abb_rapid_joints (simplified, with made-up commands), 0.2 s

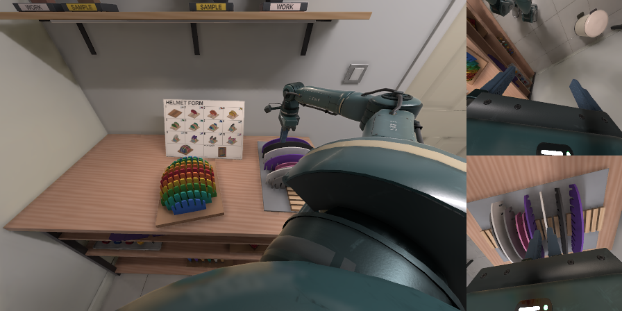R joints 77 88 -85 71 -88 83 -60, 358 -643 170, -1 0 -100, 69 -73 0, 13. L joints 169 73 -126 119 -51 115 -131, 271 330 458, 1 0 -100, 0 100 0, 110. Torso joints 468. Base. Head -45 41. Camera 89 -60 585, 54 -54 -65, -71 -71 0
T_ROB_R: MoveAbsJ [76.5,88.1,-84.6,71.5,-88.0,82.6,-60.0], v10, fine, tool0;
T_ROB_R: g_MoveTo 12.6;
T_ROB_L: MoveAbsJ [169.2,72.5,-125.6,119.4,-50.9,114.9,-131.4], v10, fine, tool0;
T_ROB_L: g_MoveTo 110.0;
Set_torso [467.8];
Set_base [0.0,0.0,0.0];
Set_head [-44.9,40.5];

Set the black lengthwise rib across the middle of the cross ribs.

T_ROB_R: MoveAbsJ [75.9,84.7,-83.6,57.5,-87.6,83.4,-69.6], v300, fine, tool0;
